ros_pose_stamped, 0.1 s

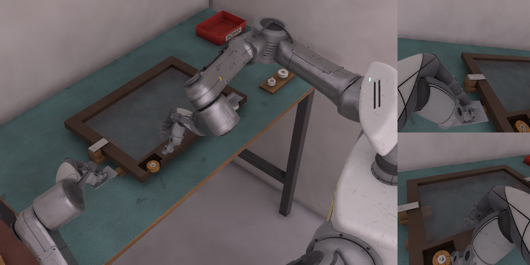R 595 -44 98, 41 34 -85, 62 -78 -1, 23, tips 14 23 134, 17 78 135, 6 47 80, -10 43 72. L 671 129 106, -17 -72 -67, -97 23 0, 0, tips 17 -41 135, 17 -61 135, 7 -49 68, -11 -47 60. Base. Camera 66 716 1003, 35 -64 -69, -87 -48 0
right_pose: {position: {x: 0.5947, y: -0.0440, z: 0.0978}, orientation: {x: -0.909, y: -0.315, z: -0.257, w: 0.095}}
right_gripper: {position: 0.0231}
right_thumb: {thumb_x: 0.0141, thumb_y: 0.0232, thumb_z: 0.1338}
right_index: {index_x: 0.0167, index_y: 0.0776, index_z: 0.1352}
right_middle: {middle_x: 0.0063, middle_y: 0.0474, middle_z: 0.0798}
right_ring: {ring_x: -0.0104, ring_y: 0.0435, ring_z: 0.0715}
left_pose: {position: {x: 0.6712, y: 0.1292, z: 0.1061}, orientation: {x: 0.568, y: -0.715, z: 0.252, w: 0.320}}
left_gripper: {position: 0.0000}
left_thumb: {thumb_x: 0.0169, thumb_y: -0.0409, thumb_z: 0.1347}
left_index: {index_x: 0.0173, index_y: -0.0607, index_z: 0.1354}
left_middle: {middle_x: 0.0069, middle_y: -0.0485, middle_z: 0.0676}
left_ring: {ring_x: -0.0111, ring_y: -0.0466, ring_z: 0.0603}
base: {forward: 0.0000, left: 0.0000, turn_left: 0.000}

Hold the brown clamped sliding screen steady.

right_pose: {position: {x: 0.6018, y: -0.0212, z: 0.0837}, orientation: {x: -0.918, y: -0.299, z: -0.246, w: 0.082}}
right_gripper: {position: 0.0230}
right_thumb: {thumb_x: 0.0142, thumb_y: 0.0230, thumb_z: 0.1339}
right_index: {index_x: 0.0165, index_y: 0.0777, index_z: 0.1352}
right_middle: {middle_x: 0.0062, middle_y: 0.0466, middle_z: 0.0800}
right_ring: {ring_x: -0.0104, ring_y: 0.0434, ring_z: 0.0708}
left_pose: {position: {x: 0.6730, y: 0.1348, z: 0.1055}, orientation: {x: 0.569, y: -0.716, z: 0.251, w: 0.319}}
left_thumb: {thumb_x: 0.0169, thumb_y: -0.0497, thumb_z: 0.1324}
left_index: {index_x: 0.0186, index_y: -0.0526, index_z: 0.1327}
left_middle: {middle_x: 0.0068, middle_y: -0.0480, middle_z: 0.0679}
left_ring: {ring_x: -0.0110, ring_y: -0.0460, ring_z: 0.0602}
base: {forward: 0.0000, left: 0.0000, turn_left: 0.001}
